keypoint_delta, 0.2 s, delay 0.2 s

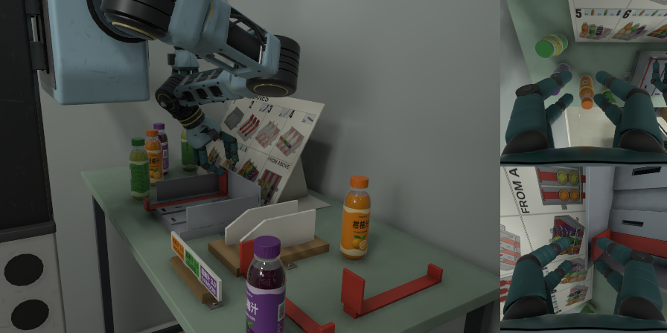R -62 290 1063, 50 82 29, -71 57 -41, 33, tips 19 -25 131, 19 25 131, -19 25 131, -19 -24 131. L -184 150 1266, 0 100 0, 50 -1 -86, 30, tips 19 23 131, 19 -23 131, -19 -23 131, -19 23 131. Base. Camera 397, 0 27 96, 100 -1 0

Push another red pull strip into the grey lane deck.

R528441468491509494505496501t500505500i500495500m500495500r500505500 L500500500502500496498500504t500499500i500500500m500500500r500500500 B500500500
